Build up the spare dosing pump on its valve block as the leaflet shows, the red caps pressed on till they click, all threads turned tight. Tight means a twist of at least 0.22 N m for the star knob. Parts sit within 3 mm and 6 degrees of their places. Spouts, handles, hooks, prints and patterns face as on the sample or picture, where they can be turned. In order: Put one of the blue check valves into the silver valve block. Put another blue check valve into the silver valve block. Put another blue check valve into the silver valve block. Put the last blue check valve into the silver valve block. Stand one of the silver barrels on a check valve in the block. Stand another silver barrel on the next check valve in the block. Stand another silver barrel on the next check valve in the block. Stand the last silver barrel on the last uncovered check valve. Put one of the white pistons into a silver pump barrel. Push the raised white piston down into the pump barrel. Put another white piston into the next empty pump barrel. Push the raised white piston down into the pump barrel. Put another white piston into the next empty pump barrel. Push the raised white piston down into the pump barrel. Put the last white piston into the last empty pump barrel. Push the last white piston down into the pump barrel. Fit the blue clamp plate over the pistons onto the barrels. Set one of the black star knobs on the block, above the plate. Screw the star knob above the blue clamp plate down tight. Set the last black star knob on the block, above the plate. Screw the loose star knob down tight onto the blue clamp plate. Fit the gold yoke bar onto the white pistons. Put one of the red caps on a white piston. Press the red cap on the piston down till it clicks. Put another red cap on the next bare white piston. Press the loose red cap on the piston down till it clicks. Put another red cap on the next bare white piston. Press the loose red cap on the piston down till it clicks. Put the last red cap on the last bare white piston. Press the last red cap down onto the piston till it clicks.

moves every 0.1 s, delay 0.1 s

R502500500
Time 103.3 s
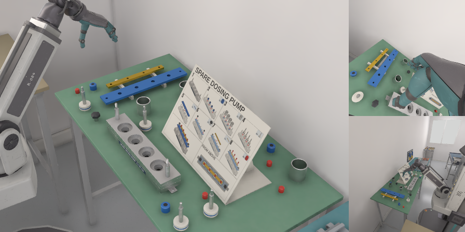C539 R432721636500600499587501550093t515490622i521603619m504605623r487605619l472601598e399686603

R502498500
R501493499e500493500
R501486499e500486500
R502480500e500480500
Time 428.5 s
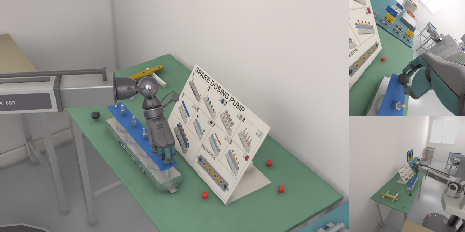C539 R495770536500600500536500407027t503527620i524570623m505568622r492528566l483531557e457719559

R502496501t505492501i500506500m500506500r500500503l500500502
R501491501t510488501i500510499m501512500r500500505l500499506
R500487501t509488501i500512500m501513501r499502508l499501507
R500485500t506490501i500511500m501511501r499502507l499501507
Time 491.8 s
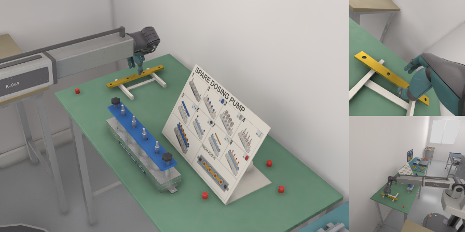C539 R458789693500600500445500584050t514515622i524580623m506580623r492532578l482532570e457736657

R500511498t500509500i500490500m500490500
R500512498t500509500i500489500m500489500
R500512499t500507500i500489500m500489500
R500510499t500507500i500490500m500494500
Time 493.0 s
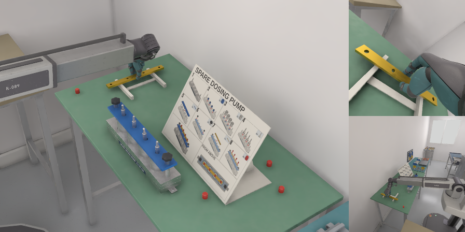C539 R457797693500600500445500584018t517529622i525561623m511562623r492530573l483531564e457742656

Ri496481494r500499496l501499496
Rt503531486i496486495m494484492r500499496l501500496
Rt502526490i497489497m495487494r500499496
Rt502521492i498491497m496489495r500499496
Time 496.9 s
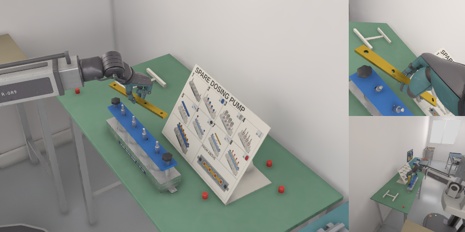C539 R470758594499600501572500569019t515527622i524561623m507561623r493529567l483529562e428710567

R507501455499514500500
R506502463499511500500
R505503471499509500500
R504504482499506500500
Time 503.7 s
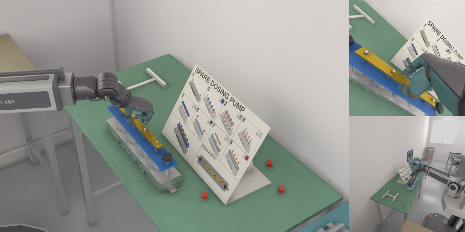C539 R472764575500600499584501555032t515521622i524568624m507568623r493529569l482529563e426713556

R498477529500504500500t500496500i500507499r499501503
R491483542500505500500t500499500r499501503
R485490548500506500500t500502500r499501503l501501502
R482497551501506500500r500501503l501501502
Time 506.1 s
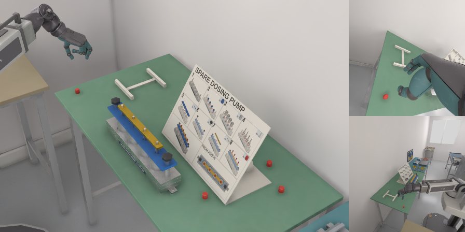C539 R401766676501600500599499511044t515518622i524577623m507577623r492531578l482532570e364718646

R492546488501505501500
R495541485501505501500
R497533487
R498525490500502500500
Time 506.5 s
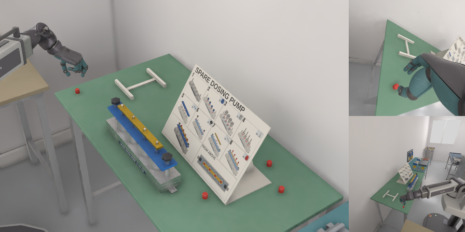C539 R397785671500600501600500504044t515518622i524577623m507577623r492531578l482532570e361732642

R499518494
R501512498
R502506500
hold
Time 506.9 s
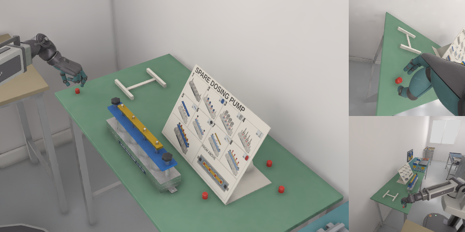C539 R396792669501600501600499502044t515518622i524577623m507577623r492531578l482532570e360737641

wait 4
R501500499
hold
R502500499
hold
hold
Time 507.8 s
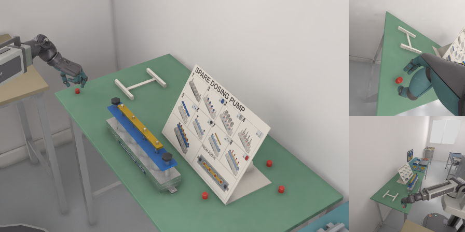C539 R397792669501600501600499502044t515518622i524577623m507577623r492531578l482532570e360737641

R501504500t500502500i500498500m500497500
R501508501t500505500i500495500m500494500
R501511502t500508500i500492500m500491500
R502512501t500511500i500490500m500490500
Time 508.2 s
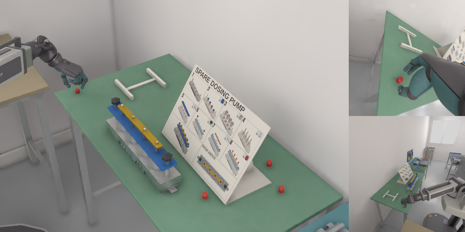C539 R397794669501600500600499502037t515521622i524574623m507573623r492531578l482532570e360739642

R502511500t500511500i500489500m500489500
R501510500t500511500i500489499m500494500
R501507500t500504500i500495500m500494500
R501504500i500496500
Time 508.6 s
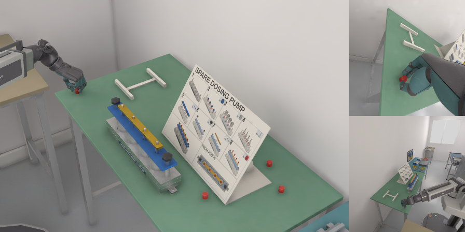C539 R397799670501600500600499502015t515532622i524562623m507562623r492531578l482532570e360742642

Rt501509496i499497499m499494497r500499498l501500499
Rt502521491i498492498m499490495r500499496l501499497
Rt503522490i498492498l502499496
Rt502519492i498491497r500499496l502499496
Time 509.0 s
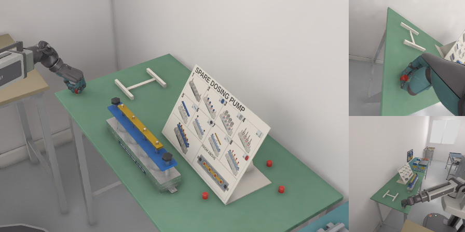C539 R397800670501600501600499502010t516535621i524561623m506559622r492531576l482532568e360743642

Ri498489497m499491496r500499496l502500496
Rt501517493i498488497r500499496l501499496
R501499499r500499496l501499496
R501494499r500499496l501499496
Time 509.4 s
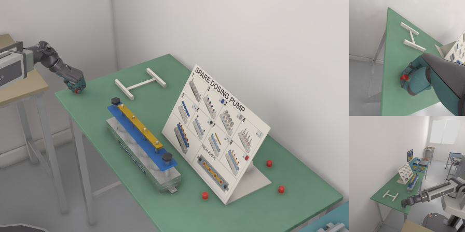C539 R397800670501600501600499502010t516536621i524562623m505559622r492530572l483531563e360743642

R502487501t501518493m500490496r500499496
R504479506500499500500t501519492r500499496l500500498
R506471512500498500500t501520492r500499496
R508462514500497500500t502521491i498489497r500500496l500501499
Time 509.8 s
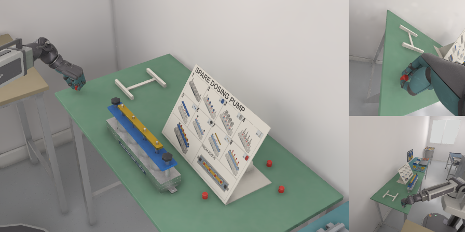C539 R397794671501600501600499503009t515535621i524560622m505558622r492528568l484530559e361739643

R511456513500497500500t502522490i498488497m500489495l500501499
R518454505500496499500t502525489i497487496m500488494
R525457495501496499500t503526488i497486496r500500497l501501499
R533467483501496499500t502525488i497487496
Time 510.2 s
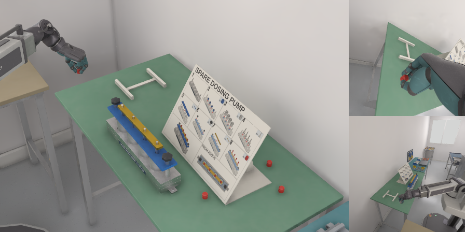C539 R402776676501600500600499508009t515535621i524560622m505558623r492528565l483531557e365724646

R539479474500496499500
R542488469500496499500t502524489
R542494466501496499500
R542496464501496499500
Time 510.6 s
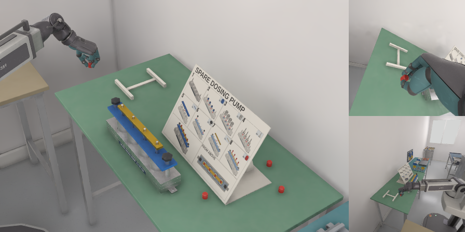C539 R420765664502600501599498515009t515535621i523560622m505558622r492528564l483531556e381716632

R541496463500497499500t502522490i498488496m500490495l500500501
R539497462500497499500
R538497462500497499500t502521490
R537497460500497499500t501521491i498489497
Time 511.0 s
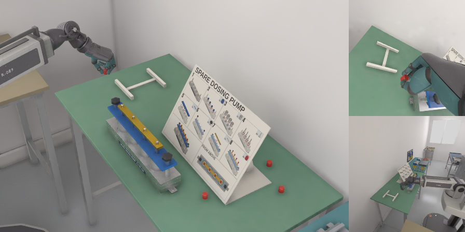C539 R437764648502600502598498520009t515535621i524560622m505558622r492528564l483531556e394715618

R536497459501497499500
R534497458501497499500
R533497457500497499500
R532497456500497499500
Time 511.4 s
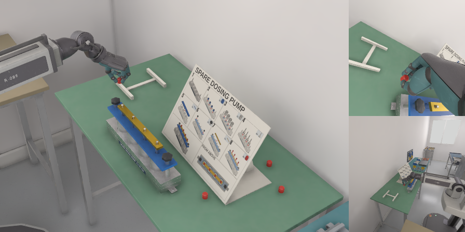C539 R452762630503600504597497525009t515535621i523560622m505558622r492528564l483531556e405714602

R530497456500497499500
R529496455500497499500
R528496454500497499500
R526497453500497499500
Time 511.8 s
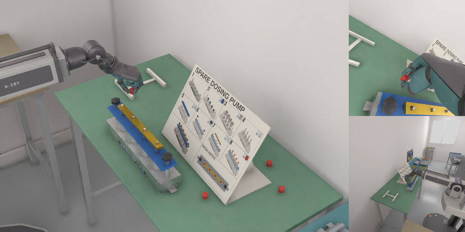C539 R464761611503600504595496530009t514535621i523560622m505558622r492528564l483531556e416713585

R525497452500497499500
R524497452500496499500
R522497451500496499500
R520496451500497499500
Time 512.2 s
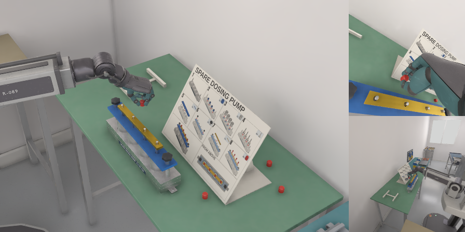C539 R475760590504600505593494535009t514535621i523560622m505558622r492528564l483531556e425712567

R519496450500497499500
R518496450500496499500
R517497450500496500500
R514497454500496500500
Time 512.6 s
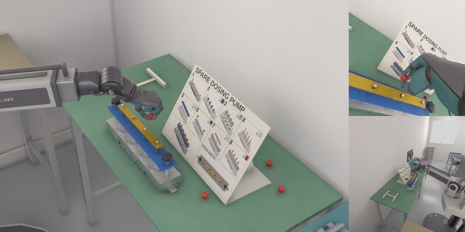C539 R482758568505600507591493540009t514535621i523560622m505558622r492528564l483531556e432711548

R511498460500496500500
R507499467500497499500i498488496m501490495r499501499
R504501474500498499500
R503504483
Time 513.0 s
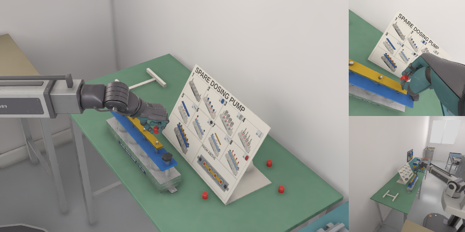C539 R486757552506600508589491545009t515535621i524560622m506559622r492529564l483531556e436711534

R503505492t502524489i497486496m500489495
R502504497499500501500t502525488i497485495m499488494
hold
hold
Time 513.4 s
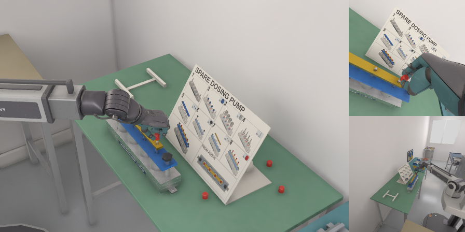C539 R487759548505600507589492546009t514535621i524560622m506559623r492529564l483531556e437712532

hold
hold
hold
R501500501
R501500502
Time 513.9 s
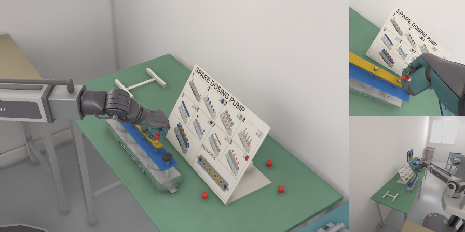C539 R487758548505600507589492546009t514536621i524560622m506559623r492529564l483531556e437712532

hold
hold
hold
R499503501501500498500
R498506502
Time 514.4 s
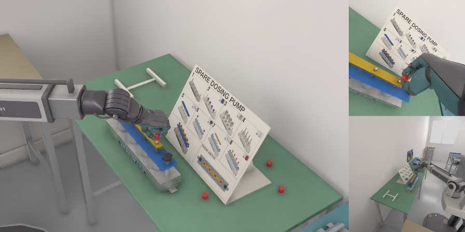C539 R487758548505600507589492546009t514536621i524560622m506559623r492529564l483531556e437712532

R498506502501500498500
R500506502
R501506501
R501506500
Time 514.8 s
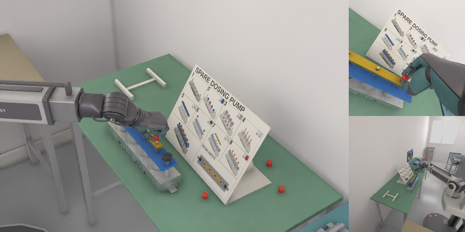C539 R486761549508599509588489546009t514536621i524560622m506559623r492529564l483531556e435714533

R501505500
R501505501
R500505501
R500504501t504524489i497484495m500486494
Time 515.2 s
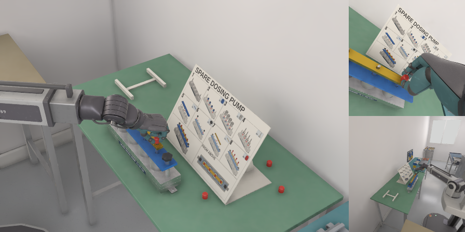C539 R487763549508599509588489546009t514536621i524560622m506559623r492529564l483531556e435716533

hold
hold
Rt504523490i497487496m499488494
Rt503519492i497490496m499490495
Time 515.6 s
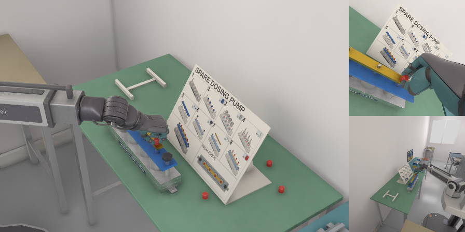C539 R486764549508599509588489546009t514535621i524558622m506559623r492529564l483531556e435717533

Rt502513495i498493498m500493497r500500499
Rt500504498i499497499m501498499
Rt499500500i500499500m501500500r499500500
Rt499499500i500499500m500501500r499500500
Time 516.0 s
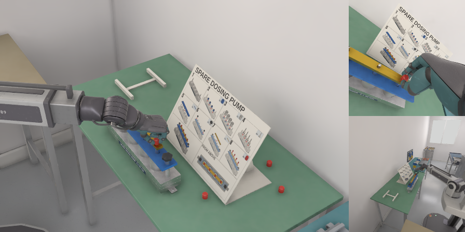C539 R486764549508599509588489546011t514534621i524560622m506560623r492529564l483531556e435717533

R500499500i500499500r500501500
R500495500t501500500i500499500m500501500r500500499
R501491501t501498500i500502501m500503500r500500499
R501487500t501494500i500508501m500507500r500500503l500499504
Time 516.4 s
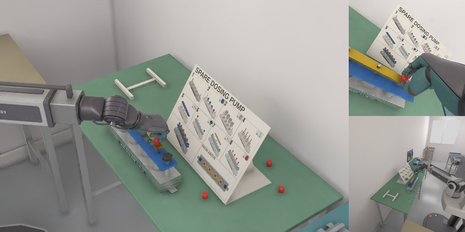C539 R486763549508599509588489546014t513532622i524561623m506562623r492529564l483531557e435715533

R500485499499500501500t501489499i500512500m500510499r500499506l500500504
R496489496498500502500t501489500i499512500m500510500r499501510l500500509
R493495494497500503500t501491500i499509499m500509499l500500505
R491499491495500504500t500496501i500504499m500505500r500501504l500500506
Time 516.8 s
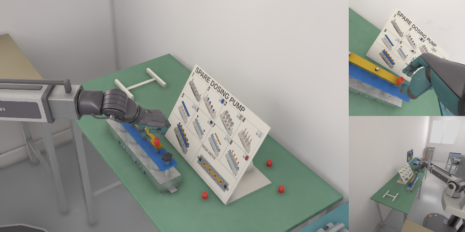C539 R485757548506600507588492546036t515522621i524573624m506572623r492529572l482531563e434711532

R490502491495500505500r500501503l500500504
R493504494496500504500l500502506
R497503497r500501502l500502504
R499502499499500501500r500501501l500501502
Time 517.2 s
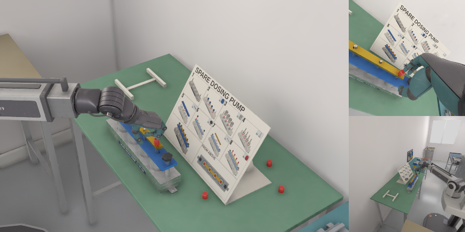C539 R481758544500600501589499546042t515519622i524576623m506576623r491530577l482531569e433710532

Rl500501502
hold
hold
R501502500
R501504500
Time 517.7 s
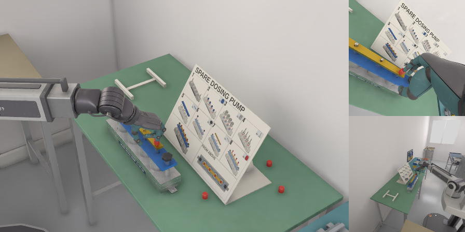C539 R481759544500600500589500546042t515519622i524576623m506576623r491531578l482532570e433710532

R501506500
R501507500
R502508500
R502511500
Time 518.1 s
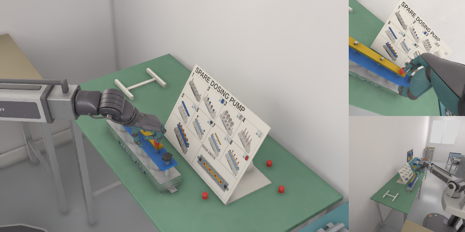C539 R481760544500600501589499546042t515519622i524576623m506576623r491531578l482532570e433712531

R502512500i499501500
R502513500
hold
R501513499i500502501
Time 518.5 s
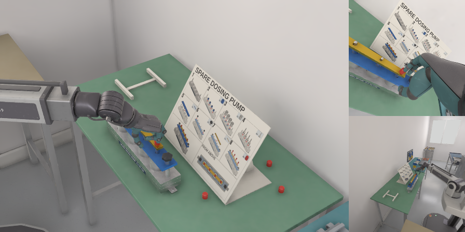C539 R481761544502600502589497546041t515519622i524575622m506576623r491531578l482532570e433713531

hold
hold
R501505499t500499500i500503500m500501500
R502499499i500504500
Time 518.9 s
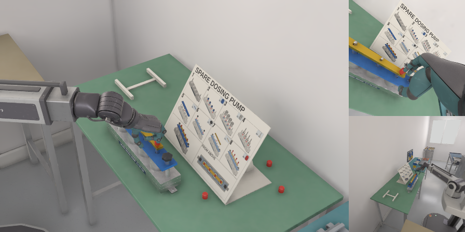C539 R481761544503600503589496546041t515519622i524575623m506576623r491531578l482532570e433713531

R506496498
R511495495
R519498491499499501500i500499500
R528501487499498500500
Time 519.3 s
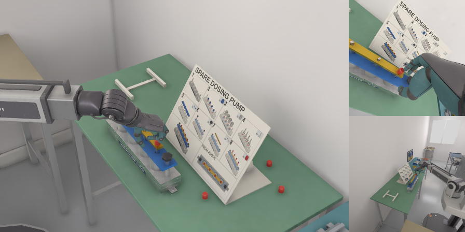C539 R484759542500600501589499546044t515518622i524579623m506577623r491531578l482532570e436710530

R537504484500498500500
R543506481500497500500
R546506479500497500500
R547507479500497500500
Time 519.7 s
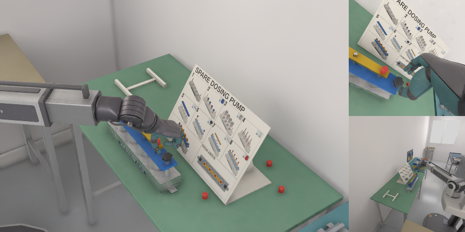C539 R498761535500600500587500549044t515518622i524577623m506577623r491531578l482532570e452711524

R546513479499497499500
R543519481499497499500
R536529484500497499500
R528538487500497499500
